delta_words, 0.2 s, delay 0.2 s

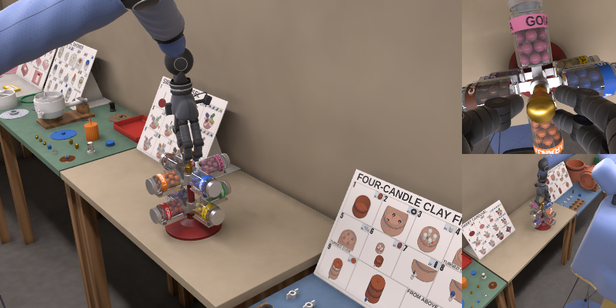R -154 661 1491, 1 100 -1, 40 -1 -92, 33, tips 0 -29 176, 15 27 178, -15 27 178. Base. Camera 899, -2 41 91, 100 5 0

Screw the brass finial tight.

R left 1 up 1 near 1 ccw 45 open 1t500500500i500500500m500499500 B500500500
